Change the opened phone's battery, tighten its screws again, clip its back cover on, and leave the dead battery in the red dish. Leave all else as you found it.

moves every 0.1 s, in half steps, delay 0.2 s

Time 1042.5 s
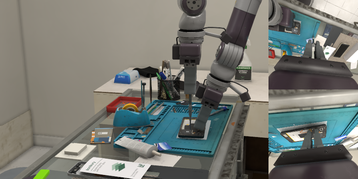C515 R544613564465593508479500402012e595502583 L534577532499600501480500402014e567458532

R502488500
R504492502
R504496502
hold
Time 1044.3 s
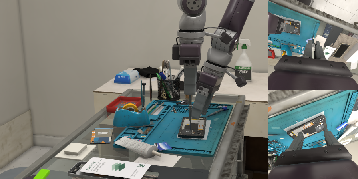C515 R544605569470595494452479415093e597495594 L534577532499600501480501402014e567458532

R499494530469540487500e501502544 Le498502500
R503496528469538485500
R505496533464544482500
R504502535460548478500
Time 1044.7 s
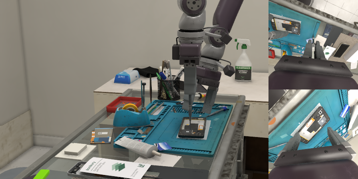C515 R544604575475594479427467440094e597494603 L534578532499600501480501402014e567458532

R504506537461550474500e493524550
R502510536461548470500e479518544
R502510536461548468500e477522546 Le498502500
R504510537463546466500
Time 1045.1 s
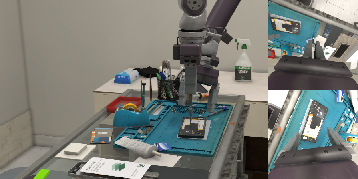C515 R544606583481590460407471479094e597499614 L534577532499600501480500402014e567458532

R504508535467542466500
R505508531473534471500
R504506523482524478500
R503504512489514487500
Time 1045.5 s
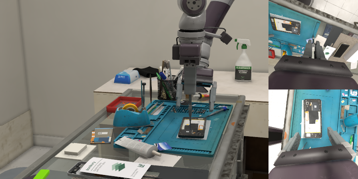C515 R544608590487581443401495516094e592504622 L534577532499600501480500402014e567458532

hold
R502498502
R504498500500500500500
R504498500
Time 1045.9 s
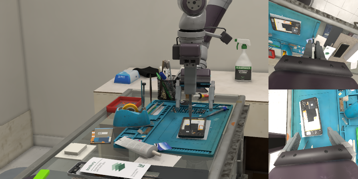C515 R544608591488580441402500520094e591505624 L534578532499600501480500402014e567458532

hold
hold
L505500509500484500500
L508500515500464500500
L513502526500440500500
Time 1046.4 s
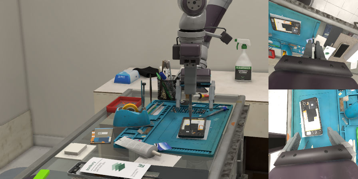C515 R544608591488580441402500520094e591505624 L534578532499600501482500402014e567458533

L516504536502420500500
L518504540502408500500
L520504540502404498500
L520504540502404498500
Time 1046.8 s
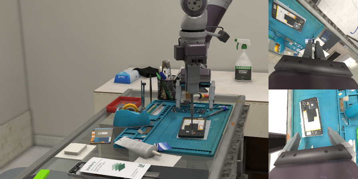C515 R544608591488580441402500520094e591505624 L536579538499600500529500404014e567458537

L518506540502404500500
L518504538502404500500
L520504538504404500500
L520504540502404500500
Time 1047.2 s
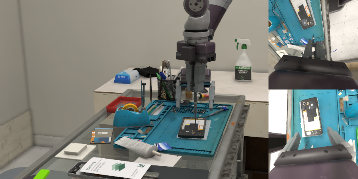C515 R544608591488580441402500520094e591505624 L540580546499600500583500445014e568459542

L518506540502404500500
L518506538502406500500
L518504538502406500500
L518504536502410500500
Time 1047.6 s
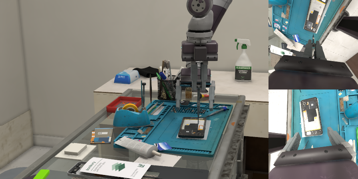C515 R544608591488580441402500520094e591505624 L543581554499600500599501511014e569459547

L517504534502418500500
L513508526502438500500
L508514517502458500500
L505518509500478500500
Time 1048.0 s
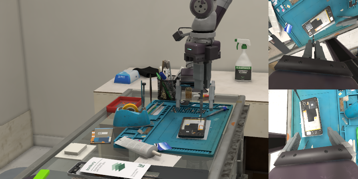C515 R544608591488580441402500520094e591505624 L546583561499600500575500566014e570460552

L504518502500490500500
L502512500
hold
hold
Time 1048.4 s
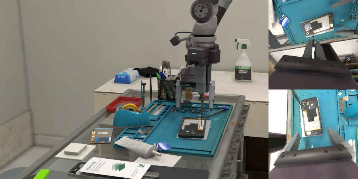C515 R544608591488580441402500520094e591505624 L547587562499600500564500577014e567463554

hold
hold
hold
hold
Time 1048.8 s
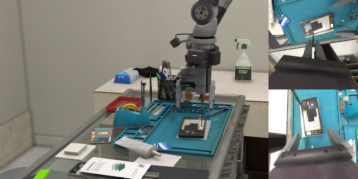C515 R544608591488580441402500520094e591505624 L547587562499600500564500577014e567463554

L502496500
R502496500e504502500 Le510502497
Re508504501 Le517506494
Re508506501 L504498500e521510492
Re506506501 Le519508492
R502500500e504506500 Le515510494
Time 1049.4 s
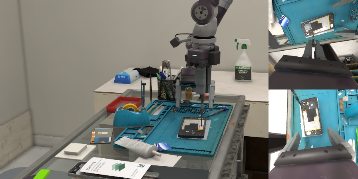C515 R544608591488580441402500520094e592506624 L547587562499600501564500577014e570464552

Re502506500 L502500500e508508497
hold
hold
hold
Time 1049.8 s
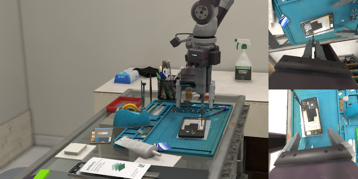C515 R544608591488580441402500520094e593507624 L547587562499600500564500577014e573465551

hold
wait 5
R501510486
R501524476
R502530478
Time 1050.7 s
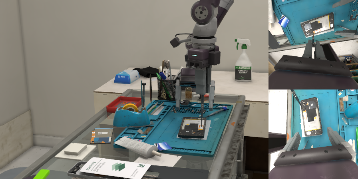C515 R544609590488580441402500520094e593508624 L547587562499600500564500577014e572465552

R503526488
R502516496
hold
hold
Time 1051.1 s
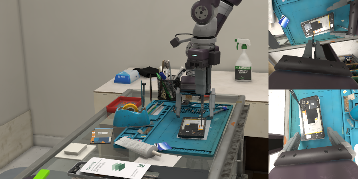C515 R544615587488580441402500520094e591512622 L547587562499600500564500577014e572465552

R502498500500500500474
R502498500
hold
hold
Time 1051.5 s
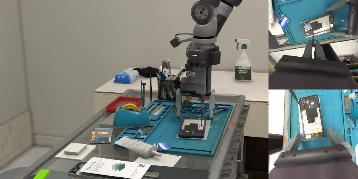C515 R544615587488580441402501520074e591512622 L547587562499600500564500577014e572465552

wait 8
R500498498
hold
hold
hold
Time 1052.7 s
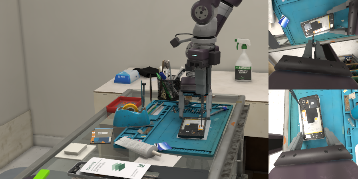C515 R544615587488580441402501520074e591512622 L547587562499600500564500577014e572465552

L504502496
L505504492
L505506494
L504504498
L502502500
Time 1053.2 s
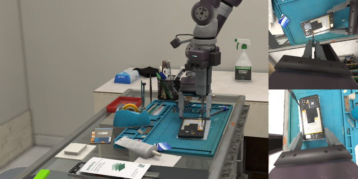C515 R544615587488580441402500520074e591512622 L547588561499600501564500577014e572466551

L502500500
L502500500
hold
hold
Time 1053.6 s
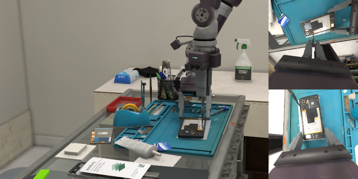C515 R544615587488580441402500520074e591512622 L547589561499600500564500577014e571466551

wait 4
L502500498
L502502498
L502502498
L500502500
hold
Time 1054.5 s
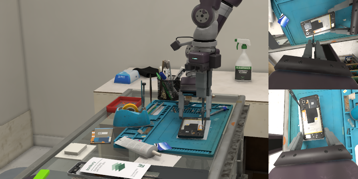C515 R544615587488580441402500520074e591512622 L547589561499600500564500577014e571467551

L502500500
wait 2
L502498500
L502494500
hold
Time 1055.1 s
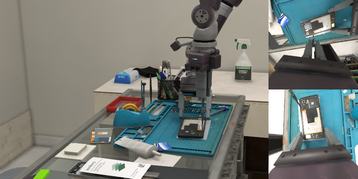C515 R544615587488580441402500520074e591512622 L547589561499600500564500577014e571467551

L502496502
L502500502
hold
L502502500
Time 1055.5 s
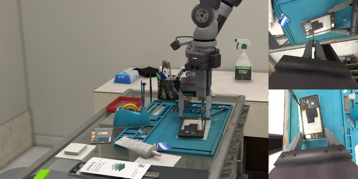C515 R544615587488580441402500520074e591512622 L547589561499600500564500577014e571467551

L502502500
hold
hold
hold
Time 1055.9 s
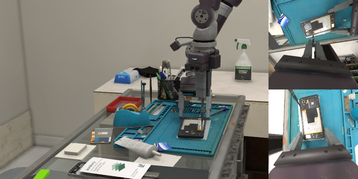C515 R544615587488580441402500520074e591512622 L547589561499600500564500577014e571467552

L502500500500508500500
L502500498500544500500
L502500498500584500500
L500500498498604502500
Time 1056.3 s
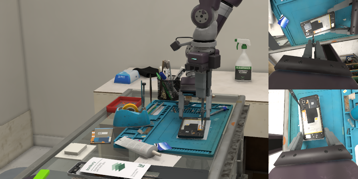C515 R544615587488580441402500520074e591512622 L547589561499600501574500568014e571467551

L500500500498610502500
L500500500498610502500
L500500500498610500500
L500500500500610500500
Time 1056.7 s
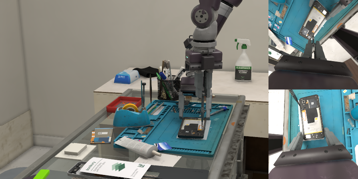C515 R544615587488580441402500520074e591512622 L547589561499600500600501498014e571467551

L500502500500610500500
L500500500498610502500
L502500502498610502500
L502500502498610502500
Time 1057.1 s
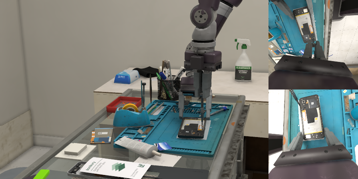C515 R544615587488580441402500520074e591512622 L546589561499600500561501421014e571467551

L502500502500610500500
L502500500500608500500
L502500500498610500500
L504500500498610502500
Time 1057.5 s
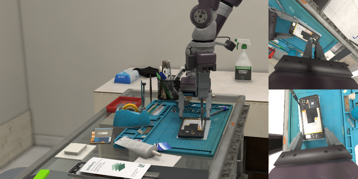C515 R544615587488580441402500520074e591512622 L546589562499600501496501400014e571467551

L504500502498608502500
L504500500498608502500
L504502500498610500500
L504500500498610500500
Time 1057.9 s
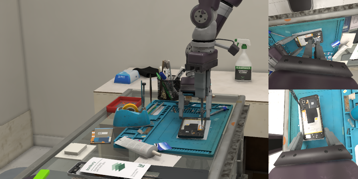C515 R544615587488580441402500520074e591512622 L546589562499600501426500433014e571467552

L504500500498608502500
L504500498498608502500
L502500498498608502500
L502502498498608500500
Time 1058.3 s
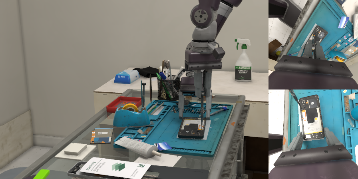C515 R544615587488580441402500520074e591512622 L547589562499600501400499506014e571467552

L502500500498610500500
L504500498500610502500
L504500498500610502500
L502500498498608502500
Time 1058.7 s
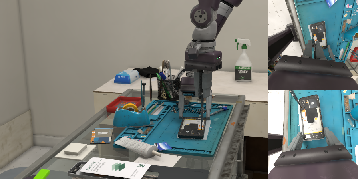C515 R544615587488580441402500520074e591512622 L547589562499600501442499581014e571467552

L502502498498602500500
L502500500500566500500
hold
hold
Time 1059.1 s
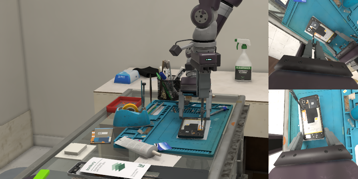C515 R544615587488580441402500520074e591512622 L547589562499600501495499600014e571467552

L502500500500500500500
hold
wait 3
L502498500
L500498500
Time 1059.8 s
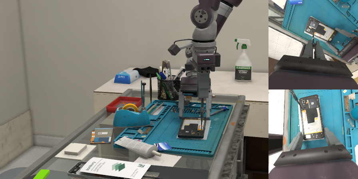C515 R544615587488580441402500520074e591512622 L547589562500600501497499600014e571467552

L498498500
L498498500
L498496502
L498494502
